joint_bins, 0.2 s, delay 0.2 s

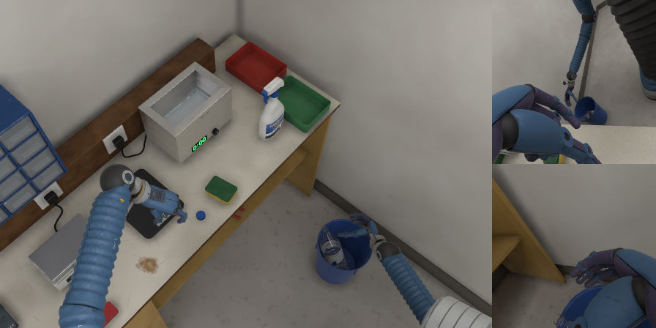R joints -21 13 29 85 30 -17 75, 421 -672 439, 82 24 -52, 11 -96 -27, 102, tips 14 -16 142, 23 101 142, 6 100 143, -11 101 138. L joints 89 14 -90 68 -55 86 93, 760 -89 976, 0 0 -100, 76 65 0, 33, tips 15 -7 144, 15 -75 143, 6 -35 79, -9 -32 70. Torso joints 387. Camera 218 196 2272, 33 -38 -86, -75 -66 1

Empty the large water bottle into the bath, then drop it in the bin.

done
